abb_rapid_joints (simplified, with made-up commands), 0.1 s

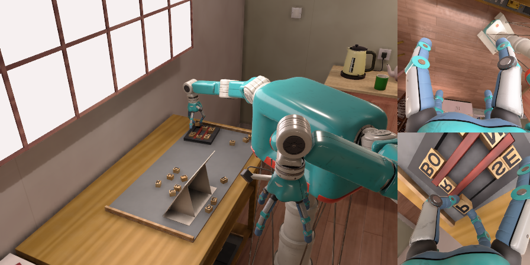R joints -27 64 38 34 67 -86 -21, -28 -820 63, -8 12 -99, 60 -79 -14, 22, tips 0 -19 123, 96 0 108, 0 17 122, -98 0 106. L joints 93 68 -59 88 -74 112 -45, 464 318 462, 0 0 -100, 0 -100 0, 126, tips 0 73 123, 73 0 123, 0 -73 123, -73 0 123. Torso joints 531. Base. Camera 957 747 1043, -47 -73 -49, -84 54 -2
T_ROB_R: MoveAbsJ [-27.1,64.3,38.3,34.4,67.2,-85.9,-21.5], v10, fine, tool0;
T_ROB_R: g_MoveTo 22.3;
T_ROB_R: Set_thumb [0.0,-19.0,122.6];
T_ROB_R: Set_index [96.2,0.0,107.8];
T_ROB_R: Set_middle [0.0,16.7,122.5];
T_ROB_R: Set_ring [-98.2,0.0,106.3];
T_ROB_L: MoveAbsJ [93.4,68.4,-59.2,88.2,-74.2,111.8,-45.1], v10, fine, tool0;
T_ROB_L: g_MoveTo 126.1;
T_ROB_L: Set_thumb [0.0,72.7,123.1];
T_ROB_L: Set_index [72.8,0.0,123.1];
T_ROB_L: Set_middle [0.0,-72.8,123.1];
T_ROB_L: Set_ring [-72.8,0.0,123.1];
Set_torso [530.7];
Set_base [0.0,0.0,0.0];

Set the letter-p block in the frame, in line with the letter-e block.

T_ROB_R: MoveAbsJ [-24.9,64.6,37.0,31.2,66.4,-85.1,-23.4], v150, fine, tool0;
T_ROB_R: g_MoveTo 7.7;
T_ROB_R: Set_thumb [0.0,-13.6,120.3];
T_ROB_R: Set_index [98.4,0.0,105.8];
T_ROB_R: Set_middle [0.0,8.2,118.5];
T_ROB_R: Set_ring [-97.9,0.0,106.7];
